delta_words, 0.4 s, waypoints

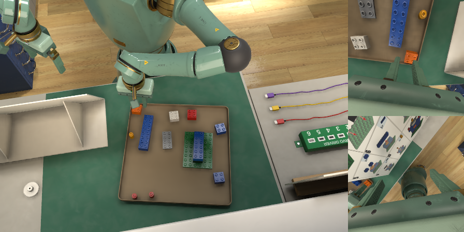R -415 760 619, 0 100 0, -86 0 52, 110. L -142 916 558, 0 100 0, -99 0 14, 29. Base. Camera 978, -2 88 48, 100 2 0

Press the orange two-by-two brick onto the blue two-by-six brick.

R down 1 tipaway 0 L left 13 down 12 away 9 tipaway 0 B500500500
